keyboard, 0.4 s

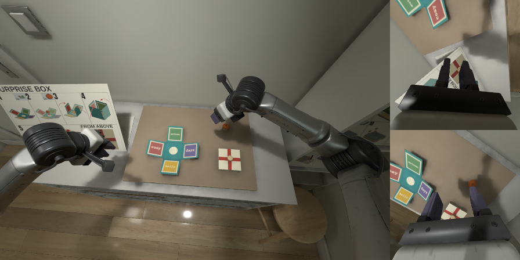R 102 479 340, -25 93 28, 80 3 59, 59. L -295 476 201, 15 93 33, -65 35 -67, 22. Base. Head -4 60. Camera 660, 0 87 49, 100 0 0

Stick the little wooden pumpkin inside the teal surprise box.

R> d36 f54 w12 e8 l2 x1 L> d33 f26 w38 i6 e28 j8 x14
